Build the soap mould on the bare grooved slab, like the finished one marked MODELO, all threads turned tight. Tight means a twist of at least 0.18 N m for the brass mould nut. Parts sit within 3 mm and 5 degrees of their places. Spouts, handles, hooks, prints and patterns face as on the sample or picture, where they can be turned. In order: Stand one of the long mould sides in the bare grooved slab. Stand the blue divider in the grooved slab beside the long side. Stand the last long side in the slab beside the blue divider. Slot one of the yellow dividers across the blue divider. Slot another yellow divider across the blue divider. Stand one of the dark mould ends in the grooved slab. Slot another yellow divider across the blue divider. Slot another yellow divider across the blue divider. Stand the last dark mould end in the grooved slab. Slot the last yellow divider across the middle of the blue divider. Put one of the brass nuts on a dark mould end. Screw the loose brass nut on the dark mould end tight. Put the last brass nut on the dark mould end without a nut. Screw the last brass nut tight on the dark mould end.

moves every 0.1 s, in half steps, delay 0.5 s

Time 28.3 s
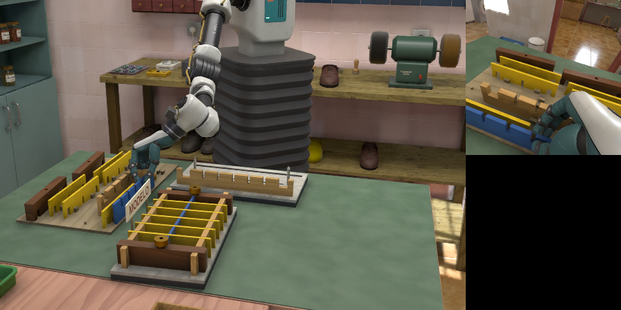C519 R443643609489590458403500526005t515538625i523557626m506558625r490540566l479539560e481592703

Rt505536482i496483493m498485492l501500497
Rm499485492r500500497
Rt505533483i496482492r499500497l501501498
Rm501485491l501500498
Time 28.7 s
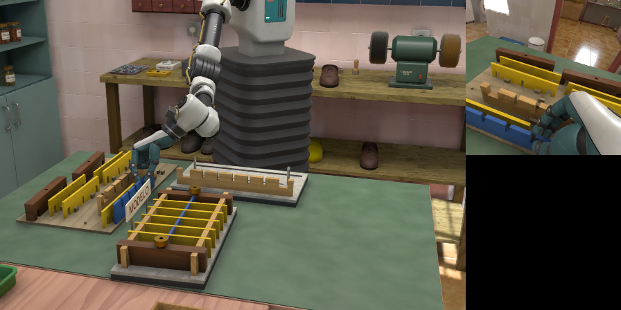C519 R443643609489590458403500526003t515538625i524556625m507556625r490540566l479539560e481592703

Rr500500497l500500498
Rt507533483m497485492r500500497l500500498
hold
Ri503484493r500498499l500500498
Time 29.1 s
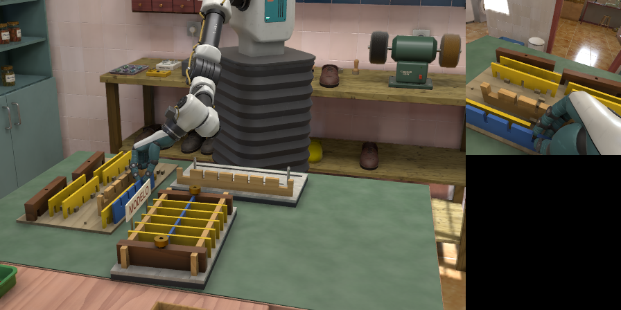C519 R443643609489590458403500526000t514541624i523555626m506556625r491540563l479539557e481592703

hold
Rr500498500
Ri497484493
hold
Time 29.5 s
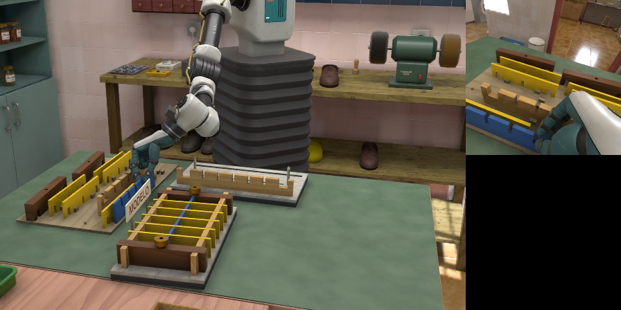C519 R443643609489590457403500526000t512541624i518556625m505556625r490540559l479540554e481592703

Ri496487494
hold
hold
hold
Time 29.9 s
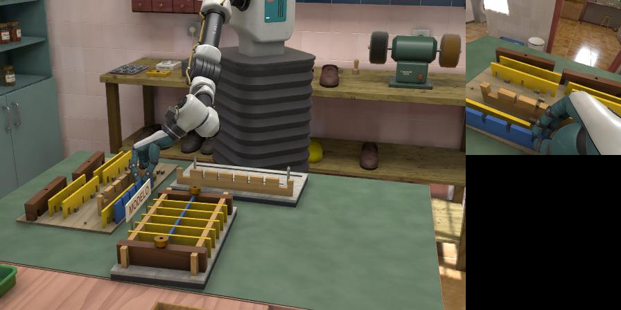C519 R443643609489590458403500526000t514541624i525554625m508556625r490538559l479540553e481592703

hold
R500476503
R500454503
R500424503
R504404504500498500500
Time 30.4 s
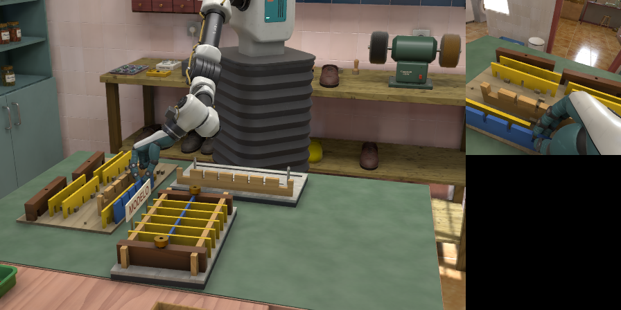C519 R443643609489590458403500526000t514541624i523555625m507556625r490538559l479540553e481592703

R508390506500494500500
R515386510500488500500
R525394517500478500500
R537404523500468500500
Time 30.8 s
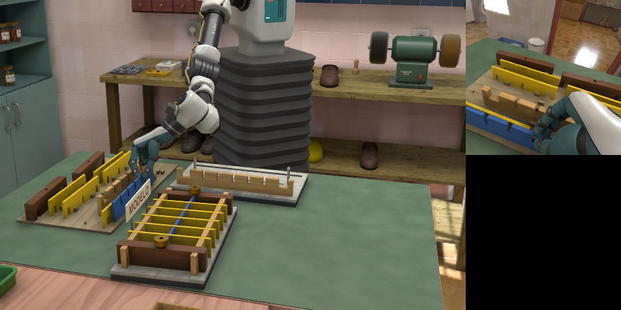C519 R443639609489590457403500526000t514541624i523555625m507556625r490538559l479540553e480592704

R542426526500464500500
R545442526500462500500
R545458526499460501500
R544468524499460501500
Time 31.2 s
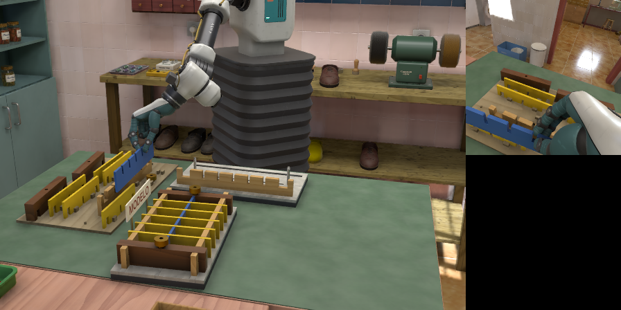C519 R444618610491590457402500522000t514541624i523555625m507556625r490538559l479540553e474591705

R544478524500460500500
R545486523500462500500
R547488524500462500500
R547490524500462500500
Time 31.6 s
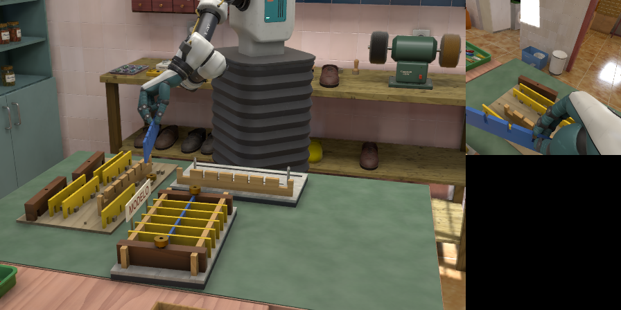C519 R453603614501590456400500497000t514541624i523555625m507556625r490538559l479540553e467593709

R545488523499460499500
R545490523499460499500
R545490523500460500500
R547490524500462500500
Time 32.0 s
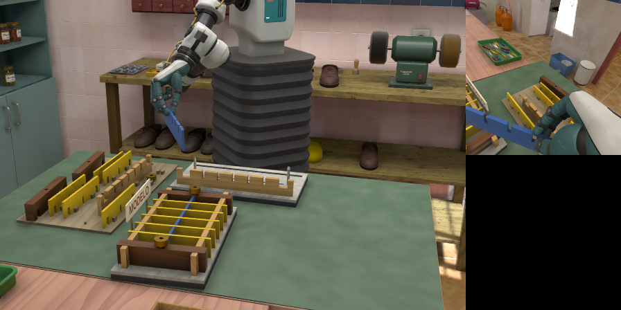C519 R463598619513590458405499469000t514541624i523555625m507556625r490538559l479540553e459594715

R547494522500462500500
R547500522500460500500
R547510522500460500500
R547522522500462500500
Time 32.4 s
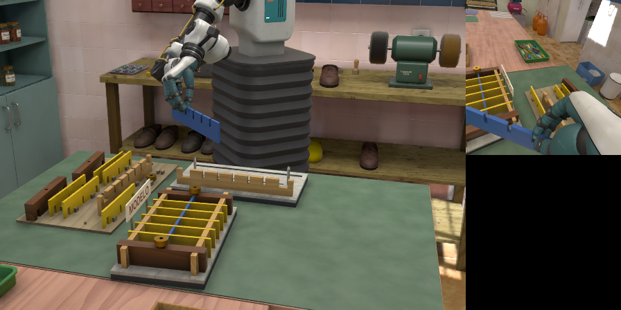C519 R472597624524590463417499444000t514541624i523555625m507556625r490538559l479540553e451592721

R549540522500462500500
R548558520499462499500
R539580517499468499500
R530596513500476500500
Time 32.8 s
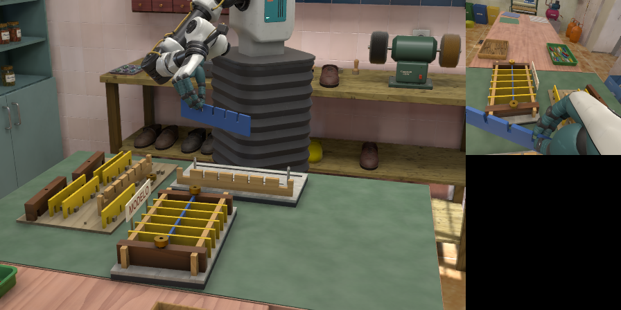C519 R482597628533590471437499423000t514541624i523555625m507556625r490538559l479540553e443588724

R517602509500488500500
R508596503
R501574501
R501548501
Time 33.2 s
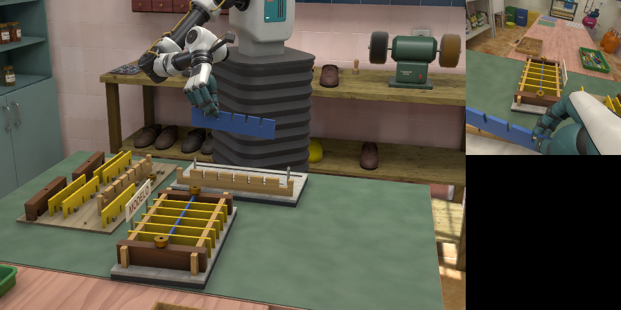C519 R492605633540590481460499408000t514541624i523555625m507556625r490538559l479540553e441590729

R501522501
R501506501
hold
hold
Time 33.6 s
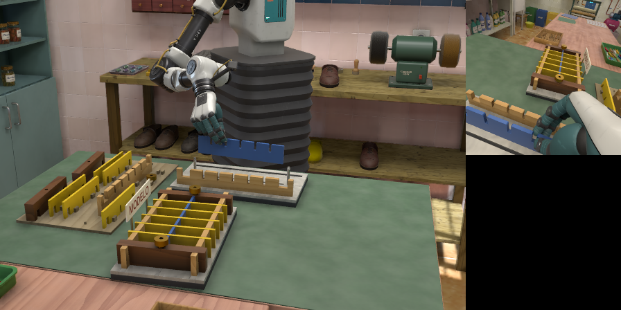C519 R496626635542590486471499404000t514541624i523555625m507556625r490538559l479540553e450601738

hold
R503496500
R503496497
R503498497
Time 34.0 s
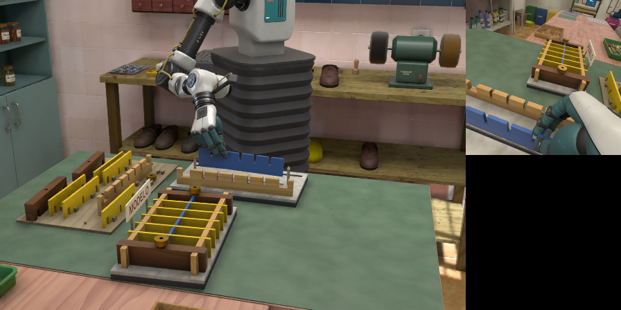C519 R496633635541590486470499404000t514541624i523555625m507556625r490538559l479540553e453603740

hold
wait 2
R500506503492498500500
R499516504486496500500
R497522506487498499500
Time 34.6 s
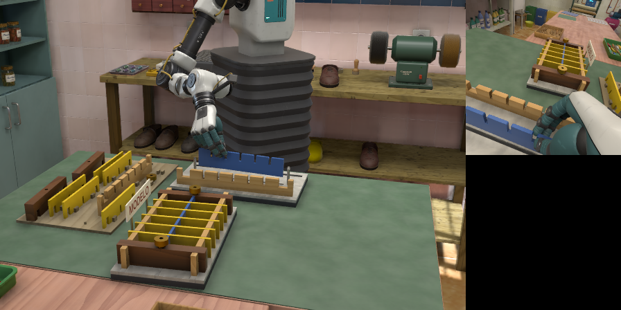C519 R496633634542590486470499405000t514541624i523555625m507556625r490538559l479540553e454603740

R499520504493498499500
R500518503
R501516501497500500500
R504508504
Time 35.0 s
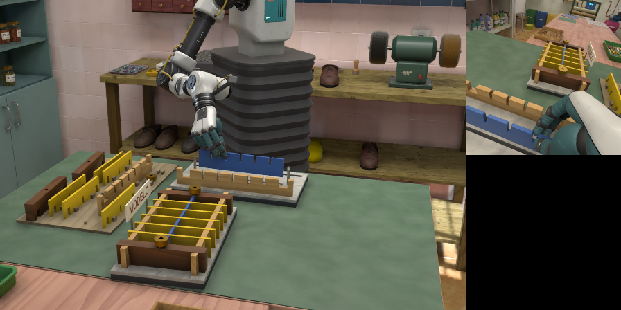C519 R496634634542589483471495404000t514541624i523555625m507556625r490538559l479540553e454604741

R506502509
R506498511
R506496509
R506496503503500500500
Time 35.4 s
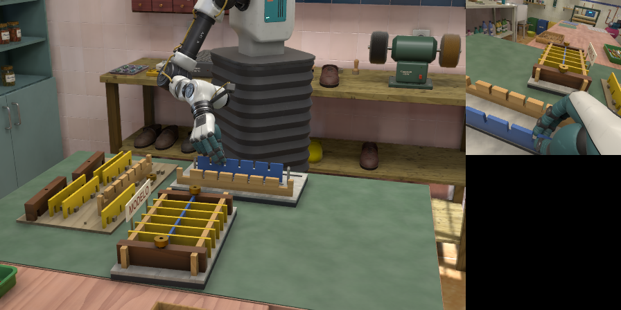C519 R495639635542588480472491404000t514541624i523555625m507556625r490538559l479540553e454605744

R509496497506500497500
R507498493507500499500
R504498493507500499500
R499498496507500499500
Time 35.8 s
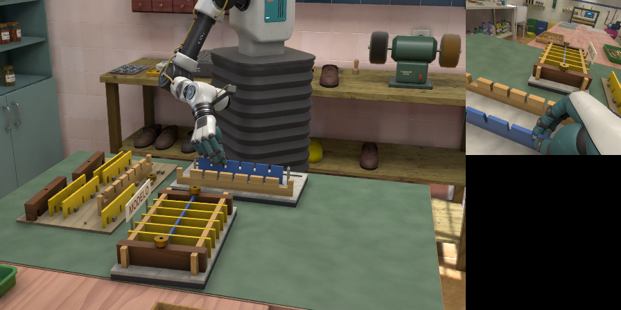C519 R496640636542588479472490404000t514541624i523555625m507556625r490538559l479540553e455606746

R494498497506500497500
R496500499
R499502499
R503504500
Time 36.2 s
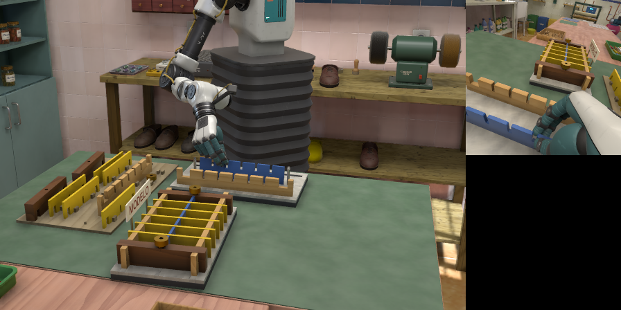C519 R496640635543589482472494404000t513541624i523555625m507556625r490538559l479540553e456606745

R503502500
R503500500
hold
hold
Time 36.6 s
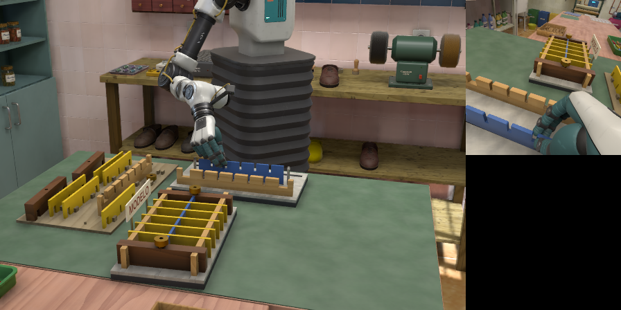C519 R496640635544588485472497404000t514541624i523555625m507556625r490538559l479540553e455605743

hold
Rt503517493i499493497m499492496
Rt500499500i500499500m500499500
Rt500498500i500502500m500502500
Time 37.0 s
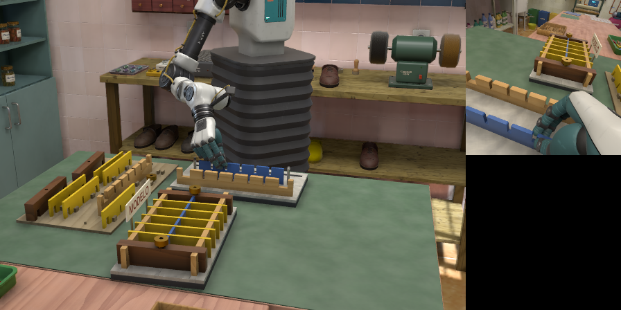C519 R496642634544588485472497404000t514541624i523555625m507556625r490538559l479540553e456605743

Rt500496500i500504500m500504500
Rt501493500i500507500m500507500r500500502l500500502
Ri500506500m499506500
Rt501496500i500502500m499501500r500501505l500500504
Ri500499500r500501503
Rl500500503
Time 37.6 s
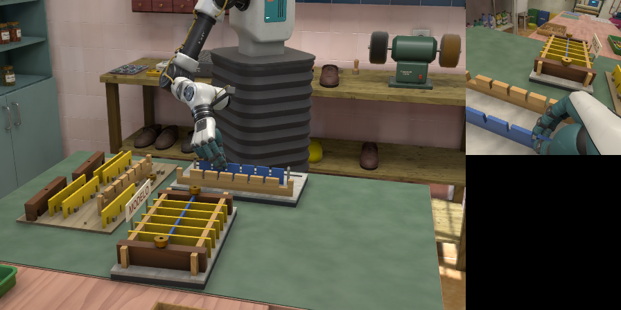C519 R496642634544588485472497404003t513539625i523556626m508557625r490538559l479540553e456605743

Rr500501501
Rr500501501l500500502
Rr500501502
hold
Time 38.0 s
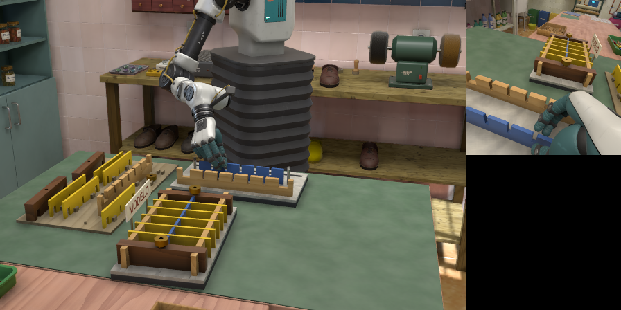C519 R496641634544588485472497404015t514532625i523563625m507563625r490538561l478540555e456605743

hold
Rr500500501l501499501
hold
hold
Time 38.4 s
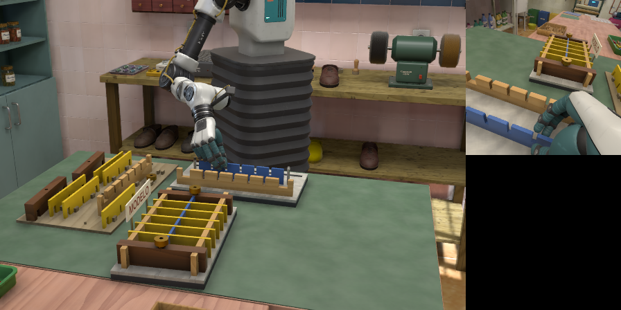C519 R496641634544588485472497404013t514533624i523561626m507561625r490539564l478540558e456605743

R501478501t501497500i500503500m500503500
R500460500500502500500
R487452496500510500500
R472458491503520500500t500499500
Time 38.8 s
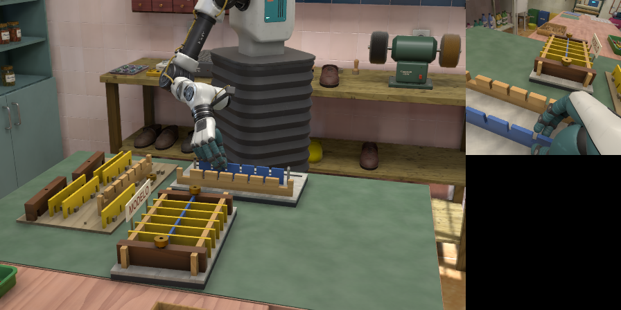C519 R496641634544588485472497404013t514533624i523561626m507561625r490540565l478539559e456605743

R456470487501530501500
R451480484500536500500
R446490483500538500500
R445492481500538500500
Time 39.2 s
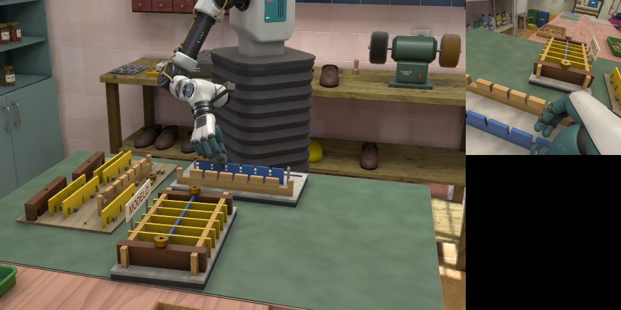C519 R496638634544588484472497404017t515531624i523563625m507563625r490540566l479539560e454604742

R445492481501540501500
R446494483503540500500
R448494481501540499500
R448496481500538500500
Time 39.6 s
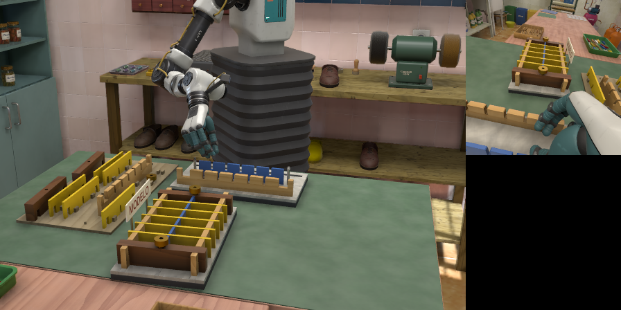C519 R487632632540589477454498411019t515530624i523564626m507564625r490540566l479539560e450601740

R448496481501538501500
R448496481501540501500
R448496481501540501500
R446496483501540501500
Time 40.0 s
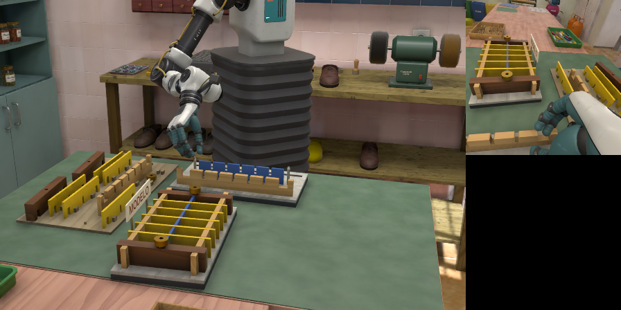C519 R475631628533589468431499428019t515530624i523564626m507564625r490540566l479539560e450600737

R446496483500538500500
R448496481500538500500
R446496480501538501500
R448498481501540501500
